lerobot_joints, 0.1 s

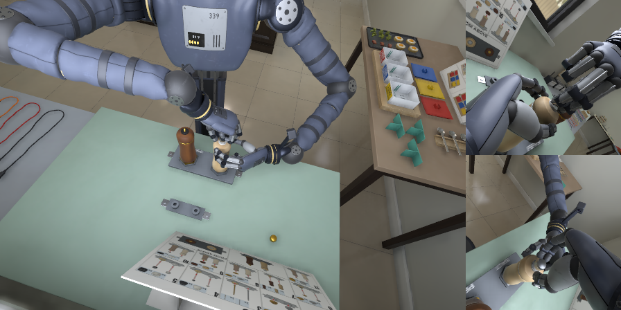R joints 99 24 -105 114 101 -41 -13, 380 62 189, 1 0 -100, -12 99 -1, 24, tips 14 27 124, 23 66 125, 7 67 126, -10 40 66, -21 39 59. L joints 22 53 -53 104 154 -42 -19, 382 66 150, -50 -87 0, -87 50 0, 47, tips 14 -15 124, 24 -76 125, 6 -77 125, -10 -43 56, -22 -42 51. Torso joints 770. Base. Camera 788 42 711, -55 8 -83, 1 100 9
{"right_j1.pos": 99.2, "right_j2.pos": 23.8, "right_j3.pos": -104.6, "right_j4.pos": 113.6, "right_j5.pos": 100.9, "right_j6.pos": -40.6, "right_j7.pos": -12.7, "right_grip.pos": 25, "right_thumb_x.pos": 14.4, "right_thumb_y.pos": 27.2, "right_thumb_z.pos": 124.3, "right_index_x.pos": 23.4, "right_index_y.pos": 65.8, "right_index_z.pos": 125.2, "right_middle_x.pos": 6.7, "right_middle_y.pos": 66.5, "right_middle_z.pos": 125.6, "right_ring_x.pos": -9.8, "right_ring_y.pos": 39.8, "right_ring_z.pos": 65.8, "right_little_x.pos": -21.2, "right_little_y.pos": 39.0, "right_little_z.pos": 59.5, "left_j1.pos": 21.5, "left_j2.pos": 53.0, "left_j3.pos": -52.9, "left_j4.pos": 104.2, "left_j5.pos": 153.9, "left_j6.pos": -41.9, "left_j7.pos": -19.3, "left_grip.pos": 49, "left_thumb_x.pos": 14.4, "left_thumb_y.pos": -15.1, "left_thumb_z.pos": 124.4, "left_index_x.pos": 23.6, "left_index_y.pos": -76.1, "left_index_z.pos": 125.4, "left_middle_x.pos": 5.7, "left_middle_y.pos": -77.3, "left_middle_z.pos": 125.1, "left_ring_x.pos": -10.2, "left_ring_y.pos": -43.2, "left_ring_z.pos": 55.9, "left_little_x.pos": -21.9, "left_little_y.pos": -41.8, "left_little_z.pos": 50.9, "t1.pos": 769.7, "forward.pos": 0.0, "left.pos": 0.0, "turn_left.pos": 0.0}

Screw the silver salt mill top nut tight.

{"right_j1.pos": 92.6, "right_j2.pos": 21.6, "right_j3.pos": -97.4, "right_j4.pos": 105.4, "right_j5.pos": 114.2, "right_j6.pos": -53.3, "right_j7.pos": -41.4, "right_grip.pos": 25, "right_thumb_x.pos": 14.7, "right_thumb_y.pos": 27.8, "right_thumb_z.pos": 124.3, "right_index_x.pos": 23.6, "right_index_y.pos": 65.3, "right_index_z.pos": 125.2, "right_middle_x.pos": 6.7, "right_middle_y.pos": 66.4, "right_middle_z.pos": 125.6, "right_ring_x.pos": -9.8, "right_ring_y.pos": 39.7, "right_ring_z.pos": 65.7, "right_little_x.pos": -20.8, "right_little_y.pos": 38.8, "right_little_z.pos": 59.7, "left_j1.pos": 21.6, "left_j2.pos": 53.1, "left_j3.pos": -52.9, "left_j4.pos": 104.3, "left_j5.pos": 153.9, "left_j6.pos": -42.0, "left_j7.pos": -19.2, "left_grip.pos": 34, "left_thumb_x.pos": 15.9, "left_thumb_y.pos": -47.0, "left_thumb_z.pos": 116.4, "left_index_x.pos": 21.8, "left_index_y.pos": -59.8, "left_index_z.pos": 122.2, "left_middle_x.pos": 5.4, "left_middle_y.pos": -60.8, "left_middle_z.pos": 120.5, "left_ring_x.pos": -10.6, "left_ring_y.pos": -42.7, "left_ring_z.pos": 55.4, "left_little_x.pos": -21.5, "left_little_y.pos": -41.8, "left_little_z.pos": 50.8, "t1.pos": 769.1, "forward.pos": 0.2, "left.pos": 0.0, "turn_left.pos": 0.0}
